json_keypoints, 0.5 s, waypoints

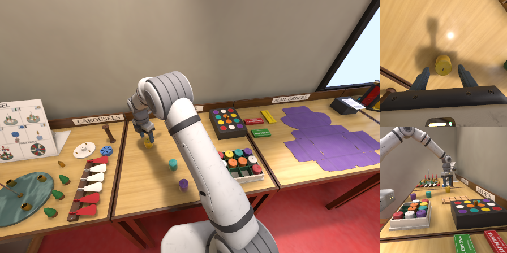R 606 290 68, -1 0 -100, -69 -73 1, 64. Base. Camera 5 139 705, 71 -10 -69, -14 -99 0
{"arm": {"points": [606.8, 290.1, 187.8, 634.6, 320.0, 67.4, 576.9, 259.2, 68.2]}, "base": [0.0, 0.0, 0.000]}

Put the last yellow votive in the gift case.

{"arm": {"points": [607.5, 290.8, 166.4, 626.8, 311.7, 46.1, 586.4, 269.1, 46.6]}, "base": [0.0, 0.0, -0.001]}
